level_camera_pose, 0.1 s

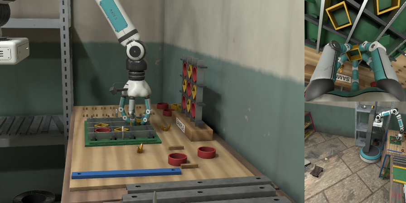R -53 359 1338, 0 100 0, 29 0 96, 36, tips 0 -27 147, 24 -7 146, 15 20 146, -15 20 146, -27 -9 147. Base. Camera 414, 0 21 98, 100 -1 0
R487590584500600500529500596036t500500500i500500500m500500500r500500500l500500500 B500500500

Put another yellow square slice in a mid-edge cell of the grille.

R487590585500600500529500596022t500501500i500500501m500500501r501500500l501500500
